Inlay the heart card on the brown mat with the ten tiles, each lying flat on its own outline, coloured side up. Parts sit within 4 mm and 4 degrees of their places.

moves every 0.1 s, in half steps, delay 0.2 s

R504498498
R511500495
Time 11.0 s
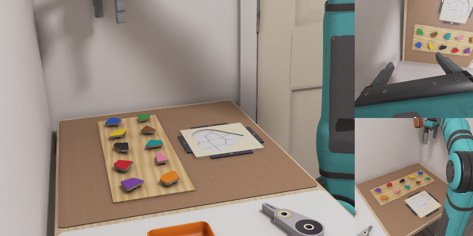C521 R455550541500600500554500416110

R523506487500504500500
R542516473500506500500
R566528457500512500500
R590542443500516500500
R610552429501518502500
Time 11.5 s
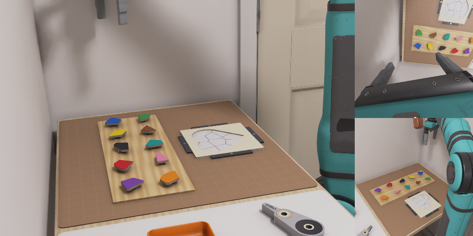C521 R459552538500600500552500415110

R624558421500520500500
R630560415500522500500
R633562416498522501500
R631562417498522501500
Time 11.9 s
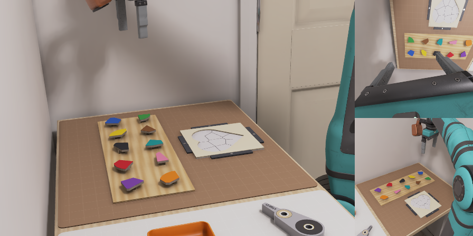C521 R477560527500600501543500410110

R633562416498522501500
R630562415500522500500
R622558422500520500500
R608550433500518500500
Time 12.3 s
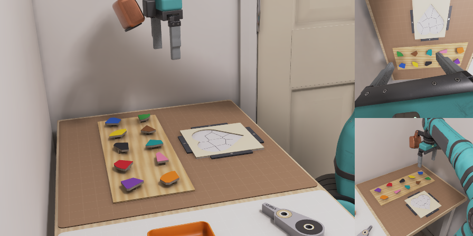C521 R494569515500600500533500406110

R584540449498514501500
R561528464497510499500
R536516478
hold
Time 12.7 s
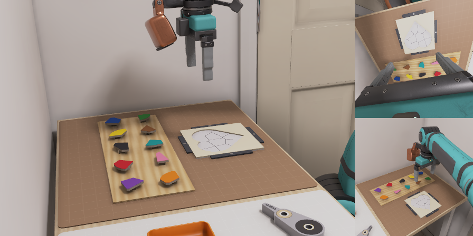C521 R510577505500600501524501403110

R507502497500502500500
hold
hold
hold
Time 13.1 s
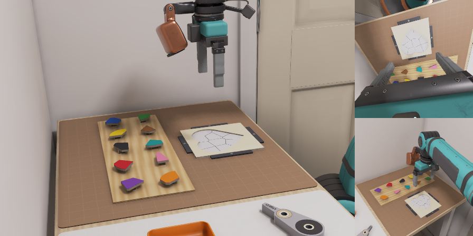C521 R513579503500600500522500403110

hold
hold
hold
R501498502
hold
R501496502
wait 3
R498500501500500500460
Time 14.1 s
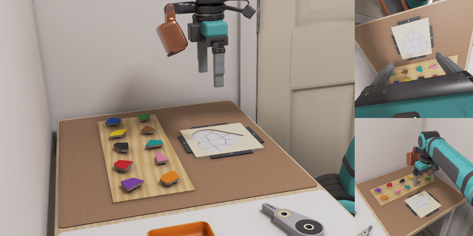C521 R513578503500600500522500403110

R489506492500504500460
R476514483500508500460
R452528465500516500471
R429540450500522500500
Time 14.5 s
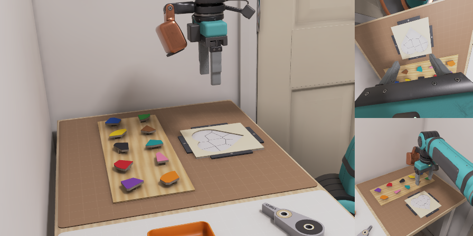C521 R512579502500600500521500402060

R407552431500530500500
R390562419497534499500
R382572412498538501500
R376582408498540501500
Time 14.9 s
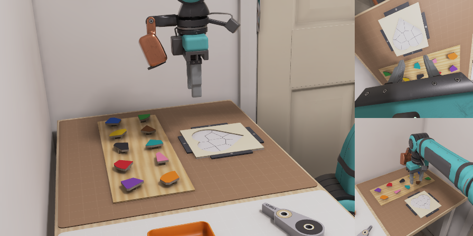C521 R497587491500600500505500400049

R375594407498540501500
R378600408498540501500
R391584417498536501500
R408558429498532501500
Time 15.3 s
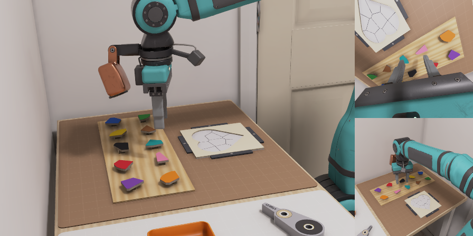C521 R480599479501600500487500401049

R433530448498522501500
R454512464498516501500
R475504481
hold
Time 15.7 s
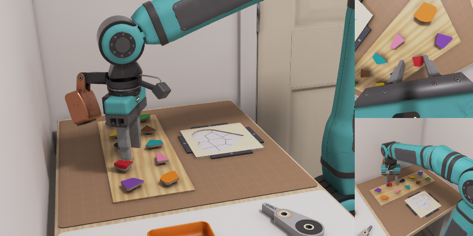C521 R467607469501600500472500404049

hold
hold
hold
hold
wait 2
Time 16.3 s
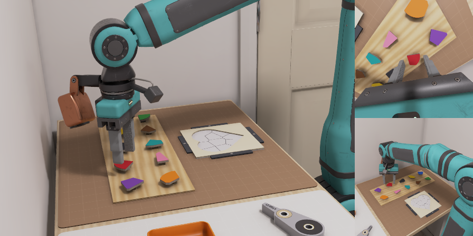C521 R466607469500600499471500404049

hold
R503496501
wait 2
R502506499
R502514499503500501500
R502522499
R502524499
R502520499
R503516501
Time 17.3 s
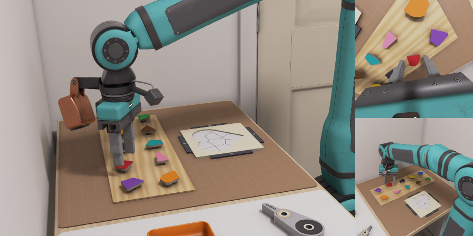C521 R466609468500600500471500404049

hold
R503504501500498500484
hold
hold
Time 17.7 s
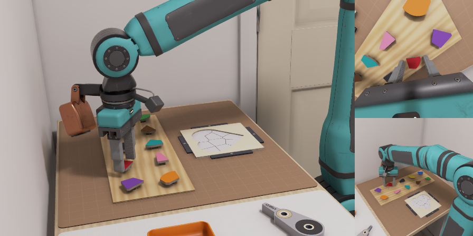C521 R466612468500600501471501404036

hold
R502498499500500500497
R502492499
R503484501500502500500
R515472508501508502500
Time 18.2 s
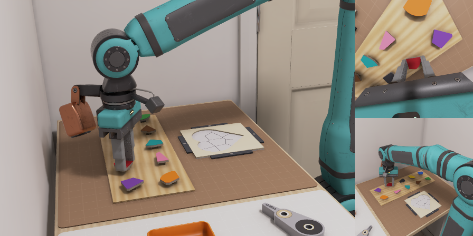C521 R466612468500600501472501404035

R531464518499516503500
R558464537498530501500
R582468551498542501500
R610480567500558500500
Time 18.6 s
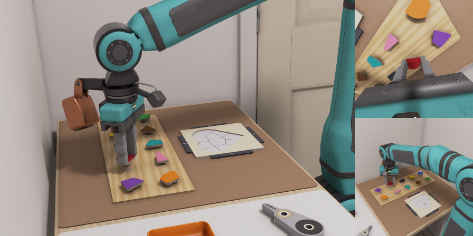C521 R471607471500600500463500407035

R628492578500568500500
R641512586500574500500
R643530589500574500500
R630538582502568499500
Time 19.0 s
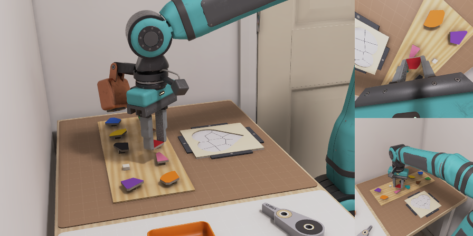C521 R490607483499600500433499426035

R611536569502558499500
R581524550502544499500
R556512533502528499500
R531504518500516500500
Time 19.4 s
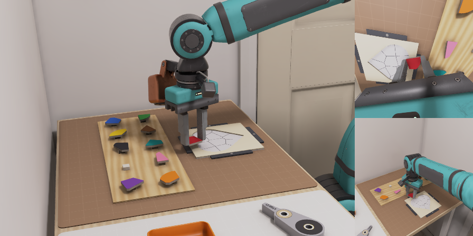C521 R505612493499600500415499447035

hold
hold
hold
R501498502
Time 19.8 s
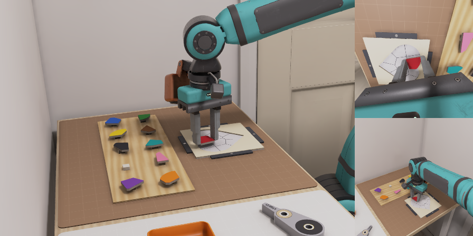C521 R509612495499600500411499453035

hold
hold
hold
hold
R499498503
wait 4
R503502501
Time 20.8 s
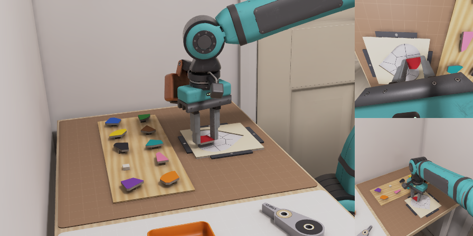C521 R509612495499600500412499453035

R503506501501500497500
R503510501
R502510499
R502510499
R500508500
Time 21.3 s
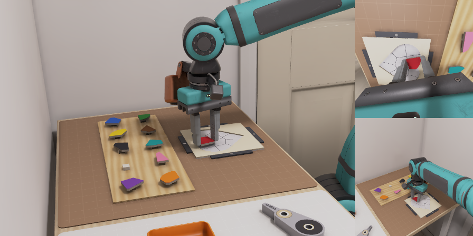C521 R509614495501600500412501453035

hold
R496502502
hold
R498500501500500500505
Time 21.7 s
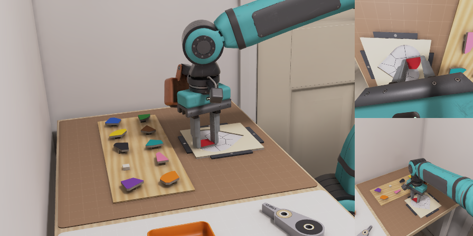C521 R509615495501600500412501453035

hold
hold
hold
R501496502
R501488502
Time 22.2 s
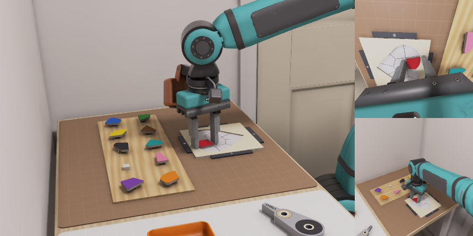C521 R509615495501600500412501453040

R499478503
R487464504500508500500
R468454511500516500500
R433452521500532500500
R403458533500546500500
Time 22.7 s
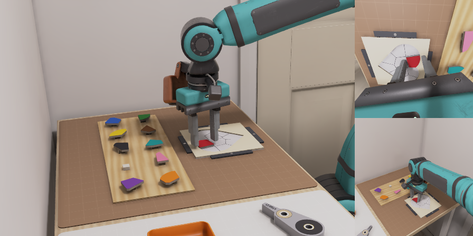C521 R508612495501600500411501455040

R370472543500560500500
R347486551500570500500
R334500555501576502500
R332508556501578502500
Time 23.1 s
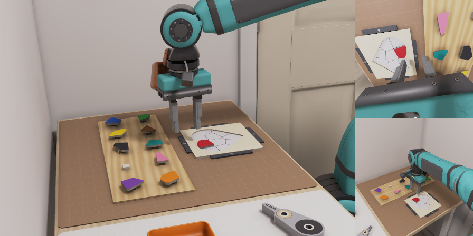C521 R490605501501600500402501482040

R347512551501572502500
R370510544501562502500
R405508532500544500500
R437502521501530502500
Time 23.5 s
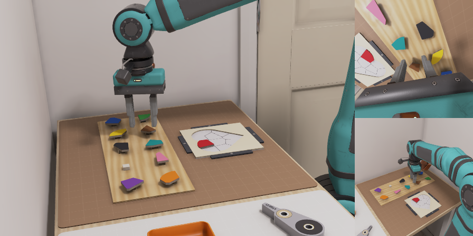C521 R468607508501600500401501517040

R468500511
R487498504501508502500
hold
R500498500
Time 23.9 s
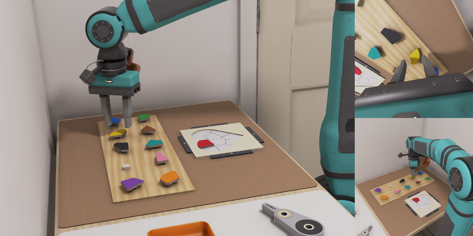C521 R457608512500600500406500533040

hold
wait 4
R505496497
hold
hold
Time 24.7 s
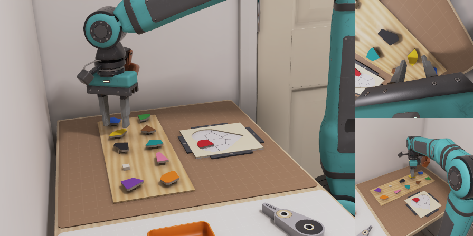C521 R457608512500600500406500534040

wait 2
R504506498
R504512498
R505520497
R504520498
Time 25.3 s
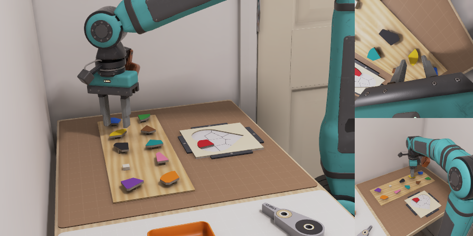C521 R457608512500600500406500534040

R504518498
R504512498
R504508498
R504504498500502500485
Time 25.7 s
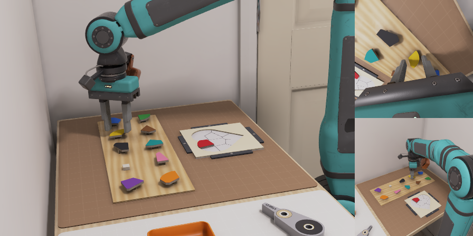C521 R458612511500600500406500534040

hold
hold
hold
R503498501
